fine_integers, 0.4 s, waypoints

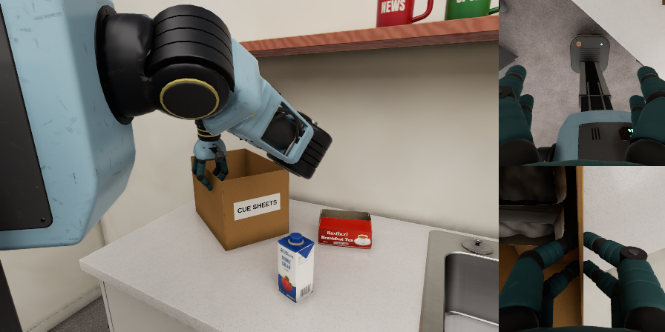R 526 -220 168, 16 6 -98, -35 94 0, 0, tips 19 -6 130, 19 6 131, -19 6 131, -19 -6 131. L 319 91 483, 0 0 -100, 0 -100 0, 112, tips 19 66 131, 19 -66 131, -19 -66 131, -19 66 131. Camera -282 -272 454, 95 -7 -29, -8 -100 -4
52554,-21975,16780,-5330,29215,455,0,1858,-640,13006,1857,616,13074,-1857,619,13079,-1857,-636,13092,31941,9060,48343,-31410,-38,30,11170,1857,6610,13104,1857,-6615,13101,-1857,-6614,13101,-1857,6613,13101

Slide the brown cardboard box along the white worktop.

48018,-14956,16868,-5373,29226,467,0,1858,1339,11847,1857,-2452,10894,-1857,-2458,10893,-1857,2439,10832,31899,9116,48346,-31417,-33,0,11170,1857,6612,13103,1857,-6614,13101,-1857,-6614,13101,-1857,6615,13100
